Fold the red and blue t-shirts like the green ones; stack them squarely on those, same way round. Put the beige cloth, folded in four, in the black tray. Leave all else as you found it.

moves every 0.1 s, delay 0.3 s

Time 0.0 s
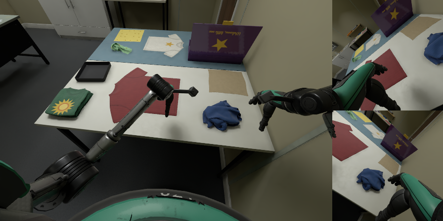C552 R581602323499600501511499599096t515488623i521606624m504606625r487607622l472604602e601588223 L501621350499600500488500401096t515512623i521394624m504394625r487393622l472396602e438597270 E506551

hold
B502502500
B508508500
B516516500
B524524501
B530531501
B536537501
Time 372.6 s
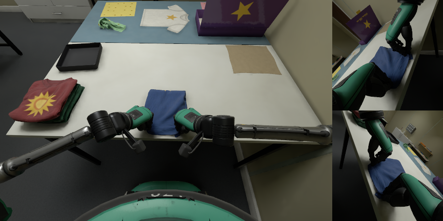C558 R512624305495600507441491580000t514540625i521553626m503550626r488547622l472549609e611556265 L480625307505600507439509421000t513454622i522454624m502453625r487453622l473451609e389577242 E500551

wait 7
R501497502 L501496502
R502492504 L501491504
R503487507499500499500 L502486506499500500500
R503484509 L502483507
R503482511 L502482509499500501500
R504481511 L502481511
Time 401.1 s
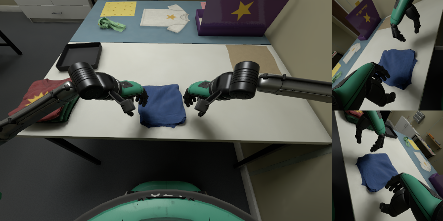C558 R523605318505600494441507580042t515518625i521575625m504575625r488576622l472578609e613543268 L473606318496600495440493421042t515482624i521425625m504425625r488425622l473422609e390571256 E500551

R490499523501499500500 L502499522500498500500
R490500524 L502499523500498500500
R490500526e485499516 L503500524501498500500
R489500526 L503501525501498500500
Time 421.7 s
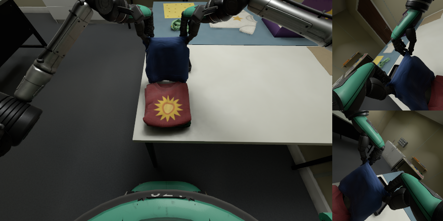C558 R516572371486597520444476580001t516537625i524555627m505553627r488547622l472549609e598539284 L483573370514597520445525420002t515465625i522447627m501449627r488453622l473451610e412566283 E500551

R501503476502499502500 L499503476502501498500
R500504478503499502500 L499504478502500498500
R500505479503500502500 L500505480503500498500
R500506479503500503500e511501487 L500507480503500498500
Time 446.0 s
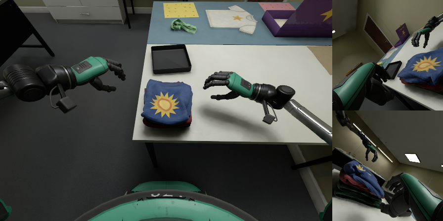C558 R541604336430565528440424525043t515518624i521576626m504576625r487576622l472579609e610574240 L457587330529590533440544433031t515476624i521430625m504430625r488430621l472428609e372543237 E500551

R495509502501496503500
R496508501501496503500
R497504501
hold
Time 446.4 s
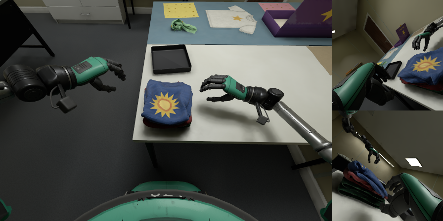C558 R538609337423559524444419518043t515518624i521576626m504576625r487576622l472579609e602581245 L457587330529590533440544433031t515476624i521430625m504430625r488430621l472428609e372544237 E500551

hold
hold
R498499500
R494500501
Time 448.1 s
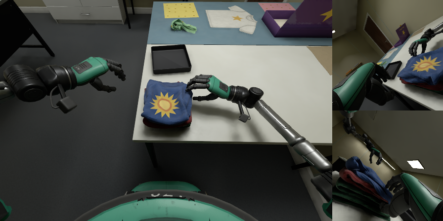C558 R525611340421557522445418516043t515518624i521576626m504576625r487576622l472579609e596585250 L457587330529590533440544433031t515476624i521430625m504430625r488430621l472428609e372543237 E500551

hold
R499500500t500503500i500497500m500498500r500497500l500496500
Rt500505500i500495500m500496500r500494500l500493500
R498499500i500495500m500496500
R499498500t500504500i500495500m500496500r500494500l500494500
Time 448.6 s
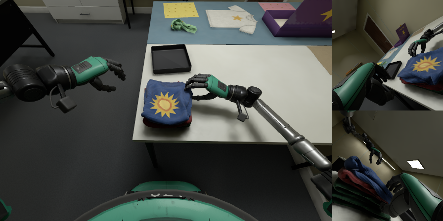C558 R524611340421557522445418516043t515518624i521576626m504576625r487576622l472579609e596585250 L457587330529590533440544433031t515476624i521430625m504430625r488430621l472428609e372543237 E500551

R498498500t500503500i500494500m500496500r500494500l500495500
R499498500t500503500i500494500m500496500r500494500l500495500
R498498500t500503500i500494500m500496500r500494500l500495500
Rt500503501i500494500m500496501r500494500l500495500
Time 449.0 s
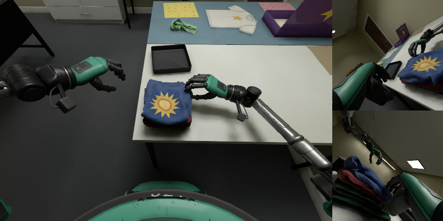C558 R523610340421557522445418516034t515523624i521571626m504572625r487570622l472571609e596585250 L457587330529590533440544433031t515476624i521430625m504430625r488430621l472428609e372543237 E500551

R499499500t500503500i500494499m500496500r500494500l500495500
R499499500t499504500i500494500m500495500r500494500l500496500
R498498500t499506500i500495500m500495500r500494500l500496500
Ri500495500m500495500r500494500l500496500
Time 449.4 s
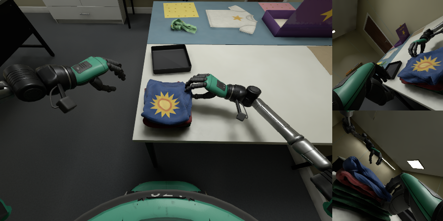C558 R523610340421557522445418516024t516526624i521564626m504567625r487562622l472565609e596585250 L457587330529590533440544433031t515476624i521430625m504430625r488430621l472428609e372543237 E500551

R499499500t500505500i500494500m500495500r500494499l501496500
Rt500506500i500494500m500495500r500494499l501496500
Rt500506500i500494500m500495500r500494500l500496500
Rt500507499i500492498m500495500l500496500
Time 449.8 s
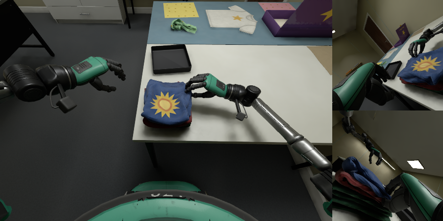C558 R522609340421557522445418516013t515531625i521557626m504561625r487555622l472560609e596585250 L457587330529590533440544433031t515476624i521430625m504430625r488430621l472428609e372543237 E500551

Rt500509499m500494500l500496500
Rt500505499i500496499m500494500l500495500
Rm500493499l500495500
Rt500508498i500495498m500497498
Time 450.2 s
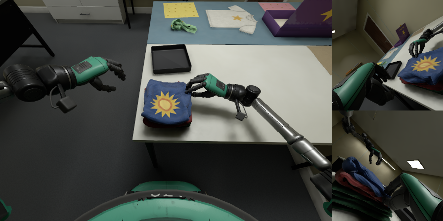C558 R522609340421557522445418516006t515534626i521554627m504556626r487548622l472555609e596585250 L457587330529590533440544433031t515476624i521430625m504430625r488430621l472428609e372543237 E500551

Rt501521494i499489496m500495497
Rt503532488i498483493m501492495
Rt504538482i497479491m501489494
hold
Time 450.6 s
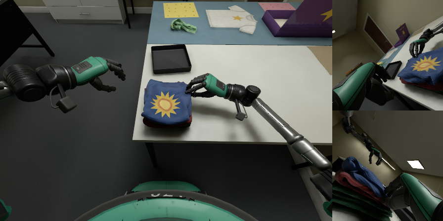C558 R522609340421557522445418516005t515533626i521553626m504552627r487547622l472549609e596585250 L457587330529590533440544433031t515476624i521430625m504430625r488430621l472428609e372543237 E500551

hold
Rt504537483
Ri496478490
hold
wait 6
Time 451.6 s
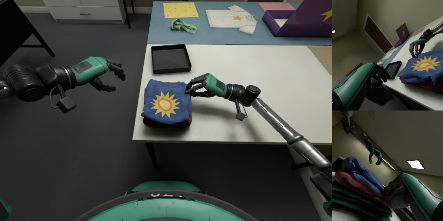C558 R522609340421557522445418516002t516536626i523554627m503553627r487547622l472548609e596585250 L457587330529590533440544433031t515476624i521430625m504430625r488430621l472428609e372543237 E500551

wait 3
R500498501
R500497501500499500500
R499496502500498500500
R499495503500498500500
R499495504500498500500
R500496504500497500500
R499497505500497500500
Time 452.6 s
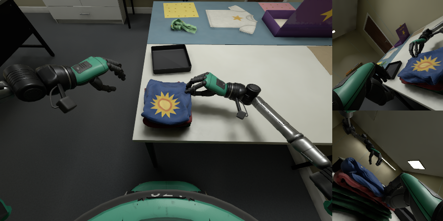C558 R522608341421557521444418515002t516537626i523554627m503553627r487547622l472548609e595584252 L457587330529590533440544433031t515476624i521430625m504430625r488430621l472428609e372543237 E500551

R499498505500498500500
R499500505500498500500
R499500506500497500500
R498501506500497500500
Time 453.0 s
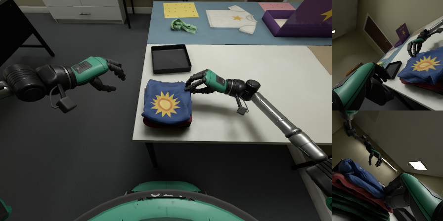C558 R521607342420558518444418513002t516537626i523554627m503554627r487547622l472548609e594584255 L457587330529590533440544433031t515476624i521430625m504430625r488430621l472428609e372543237 E500551

R498501506500497500500
R498502505
R498501505500498500500
R498503504
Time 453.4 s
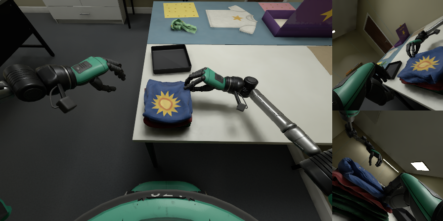C558 R521607345419557515444418510002t516537626i523554627m503553627r487547622l472548609e592583259 L457587330529590533440544433031t515476624i521430625m504430625r488430621l472428609e372543237 E500551

R499502504500499500500
hold
hold
R500500500
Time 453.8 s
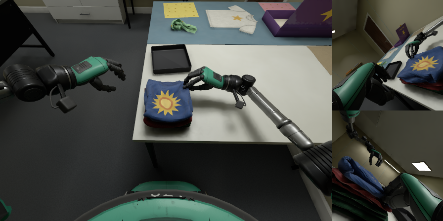C558 R520608346419557513443418509002t516537626i523554627m503553627r487547622l472548609e590583262 L457587330529590533440544433031t515476624i521430625m504430625r488430621l472428609e372543237 E500551

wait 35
R501500500
Rt502529487i497484493m501493496r500504500l499504501
R502501500t500508496i498501499m501507499r499517502l498515502
R502501500t499486499i499518500m501520501r498528502l499523501
R503501500t498479499i499519499m501517499r500520500l501522500
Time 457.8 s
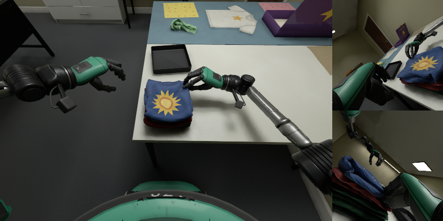C558 R520608347419557513443418509002t516537626i523554627m503553627r487547622l472548609e589583262 L457587330529590533440544433031t515476624i521430625m504430625r488430621l472428609e372543237 E500551

Rt499476499i498517498m500513498r502509498
R502500500t500489499i499509498m500507498r502506498l502508499
R502500499t500497500i499504500m500504500l501505499
R503501499t500501501
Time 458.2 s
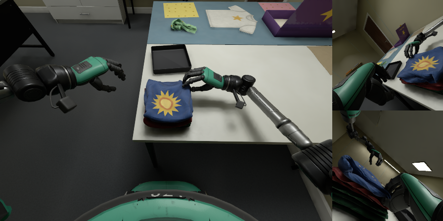C558 R521609347419557513443418509026t515527625i522568627m504570627r486571624l471570611e589583262 L457587330529590533440544433031t515476624i521430625m504430625r488430621l472428609e372543237 E500551

hold
R501500500t500501500i500499500
R502499500
R507499499
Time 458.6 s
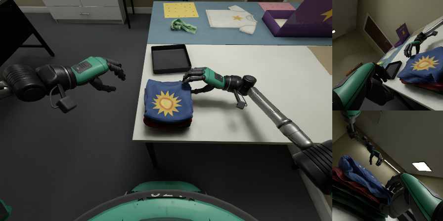C558 R522609346419557513443418509045t515516624i521577626m504576625r488577622l473578609e589583262 L457587330529590533440544433031t515476624i521430625m504430625r488430621l472428609e372543237 E500551

R514498498500501499500
R518497496500502498500e514495492
R519497496500503498500e516494491
R518497497500503498500
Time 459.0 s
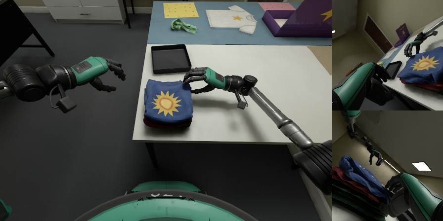C558 R524609346419557513443418509044t515517624i521576626m504576625r488577622l473579609e591583261 L457587330529590533440544433031t515476624i521430625m504430625r488430621l472428609e372543237 E500551

R517496498499504498500
R516495498499506497500
R515495498498507496500
R515494498498508495500
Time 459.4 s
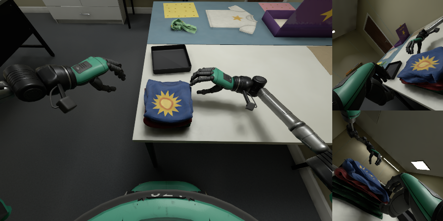C558 R531608345421560516441420512044t515517624i521576626m504576625r488577622l473579609e597580258 L457587330529590533440544433031t515476624i521430625m504430625r488430621l472428609e372543237 E500551

R514493498498509495500
R514493498498510495500
R513492498497510494500
R513492499497510494500
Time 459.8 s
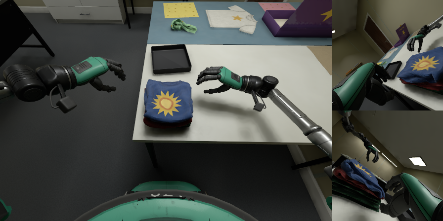C558 R537606345426564521439423519044t515517624i521576626m504576625r488577622l473579609e601579253 L457587330529590533440544433031t515476624i521430625m504430625r488430621l472428609e372543237 E500551

R512491499497511494500
R512492499497511494500
R511492498497511494500
R511491499498511494500e518476490
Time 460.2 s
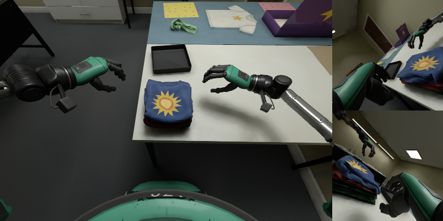C558 R543603344435571528436429531044t515517624i521576626m504576625r488577622l473579609e609574246 L457587330529590533440544433031t515476624i521430625m504430625r488430621l472428609e372543237 E500551

R511491499498511494500
R512492500496512494500
R511492500495512495500
R511492500495512495500
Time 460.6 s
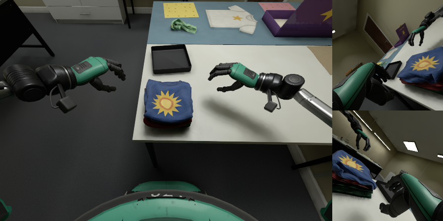C558 R548600344446577535436436543044t515517624i521576626m504576625r488577622l473579609e616566241 L457587330529590533440544433031t515476624i521430625m504430625r488430621l472428609e372543237 E500551

R511492500494511495500
R511493501494511496500
R511493502494512496500
R510493502494512497500
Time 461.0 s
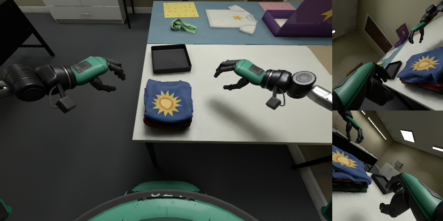C558 R554597344460584538441445559044t515517624i521576626m504576625r488577622l473579609e623551239 L457587330529590533440544433031t515476624i521430625m504430625r488430621l472428609e372543237 E500551

R510492502494512497500
R510494502494511497500
R510494502494511497500
R509494503494511496500
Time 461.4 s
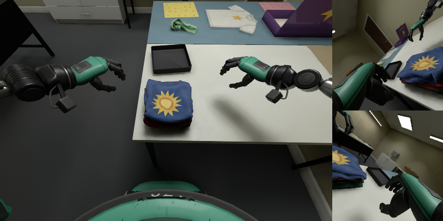C558 R558595345470589536449454572044t515517624i521576626m504576625r488577622l473579609e625541239 L457587330529590533440544433031t515476624i521430625m504430625r488430621l472428609e372543237 E500551

R508493503495511496500
R508494503495511497500
R507494503495510497500
R506495503495509497500
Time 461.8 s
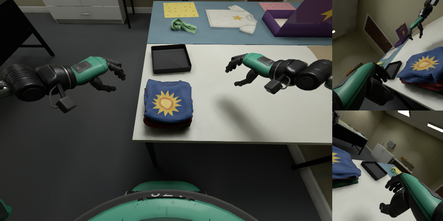C558 R562592345480593532458462583044t515517624i521576626m504576625r488577622l473579609e625540239 L457587330529590533440544433031t515476624i521430625m504430625r488430621l472428609e372543237 E500551

R506495503496508497500
R505496503496508498500
R504496503496508498500
R504496502496507498500
